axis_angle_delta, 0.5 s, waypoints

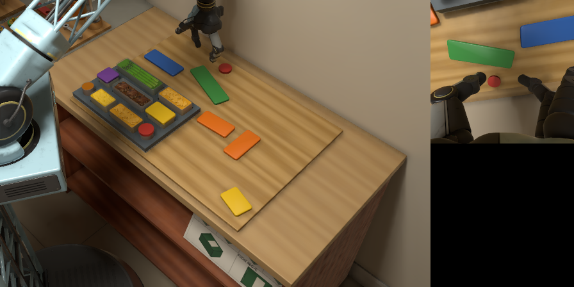R 663 496 114, -1 1 -100, -32 95 1, 66, tips 0 -46 171, 30 125 157, 0 44 174, -30 125 157. Base. Camera 280 -861 1243, 20 63 -75, 96 -28 2

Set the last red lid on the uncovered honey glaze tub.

position: 7.2 -0.5 -4.4; rotation: 0.09 0.00 1.00 12.0; gripper: 6.7; thumb: 0.0 -0.1 0.0; index: 0.0 0.0 0.0; middle: 0.0 -0.1 -0.1; ring: 0.0 0.1 0.0
base: 0.0 0.0 0.0
